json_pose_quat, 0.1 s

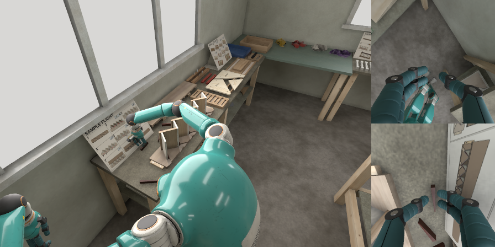R 592 -269 58, 1 -11 -99, 100 0 1, 16, tips 0 -17 145, 12 16 147, -12 16 147. L 447 405 236, -1 1 -100, 76 -65 -1, 21, tips 0 20 146, 12 -19 147, -12 -18 146. Base. Camera -167 390 1064, 40 -65 -65, -85 -52 -1
{"right": {"position": [0.592, -0.269, 0.058], "rotation": [0.042, 0.706, 0.706, -0.038], "gripper": 0.016, "thumb": [0.000, -0.017, 0.145], "index": [0.012, 0.016, 0.147], "middle": [-0.012, 0.016, 0.147]}, "left": {"position": [0.447, 0.405, 0.236], "rotation": [0.006, -0.908, -0.418, 0.001], "gripper": 0.021, "thumb": [0.000, 0.020, 0.146], "index": [0.012, -0.019, 0.147], "middle": [-0.012, -0.018, 0.146]}, "base": [0.000, 0.000, 0.000]}

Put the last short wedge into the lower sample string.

{"right": {"position": [0.592, -0.272, 0.057], "rotation": [0.041, 0.709, 0.703, -0.039], "thumb": [0.000, -0.018, 0.146]}, "left": {"position": [0.447, 0.405, 0.237], "middle": [-0.012, -0.018, 0.147]}}
